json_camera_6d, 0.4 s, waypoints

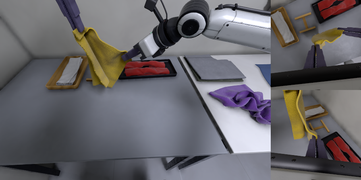R -38 -135 447, -65 11 75, 53 -64 55, 4. L -177 -196 341, 3 54 84, 98 15 -13, 5. Base. Head 0 48. Camera 466, 0 -67 -74
{"right": {"position": [-0.038, -0.135, 0.447], "rotation": [-0.538, -0.762, -0.361, 0.533, -0.639, 0.554], "gripper": 0.004}, "left": {"position": [-0.177, -0.196, 0.341], "rotation": [0.198, -0.831, 0.520, 0.980, 0.151, -0.133], "gripper": 0.005}, "base": [0.000, 0.000, 0.000], "head": [-0.001, 0.839]}

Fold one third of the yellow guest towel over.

{"right": {"position": [-0.028, -0.149, 0.439], "rotation": [-0.657, -0.694, -0.294, 0.453, -0.675, 0.582], "gripper": 0.005}, "left": {"position": [-0.185, -0.195, 0.348], "rotation": [0.447, -0.760, 0.472, 0.895, 0.368, -0.254], "gripper": 0.006}, "base": [0.000, 0.000, 0.000], "head": [-0.001, 0.838]}
